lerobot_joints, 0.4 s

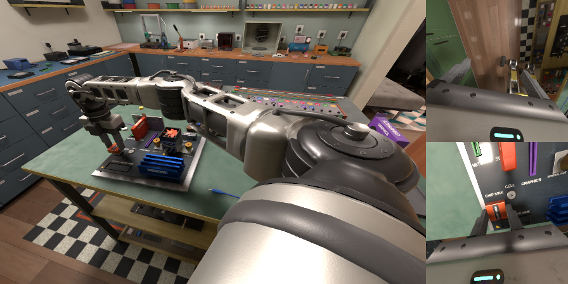R joints 87 18 -90 38 -91 87 86, 616 -213 70, 0 0 -100, -91 -41 0, 39. L joints 135 68 -105 95 -71 115 -151, 381 384 317, 0 0 -100, 0 -100 0, 110. Torso joints 416. Base. Head -55 40. Camera 89 -69 439, 44 -63 -64, -82 -57 0
{"right_j1.pos": 86.9, "right_j2.pos": 17.7, "right_j3.pos": -89.8, "right_j4.pos": 37.8, "right_j5.pos": -91.0, "right_j6.pos": 87.2, "right_j7.pos": 85.9, "right_grip.pos": 35, "left_j1.pos": 135.1, "left_j2.pos": 68.0, "left_j3.pos": -105.2, "left_j4.pos": 94.5, "left_j5.pos": -70.7, "left_j6.pos": 115.2, "left_j7.pos": -151.3, "left_grip.pos": 100, "t1.pos": 415.7, "forward.pos": 0.0, "left.pos": 0.0, "turn_left.pos": 0.0, "pan.pos": -54.9, "tilt.pos": 39.9}

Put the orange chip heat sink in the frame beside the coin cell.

{"right_j1.pos": 86.3, "right_j2.pos": 17.7, "right_j3.pos": -89.9, "right_j4.pos": 37.7, "right_j5.pos": -91.1, "right_j6.pos": 86.5, "right_j7.pos": 85.8, "right_grip.pos": 26, "left_j1.pos": 135.1, "left_j2.pos": 68.0, "left_j3.pos": -105.2, "left_j4.pos": 94.5, "left_j5.pos": -70.6, "left_j6.pos": 115.2, "left_j7.pos": -151.3, "left_grip.pos": 100, "t1.pos": 415.7, "forward.pos": 0.0, "left.pos": 0.0, "turn_left.pos": 0.0, "pan.pos": -54.9, "tilt.pos": 39.9}
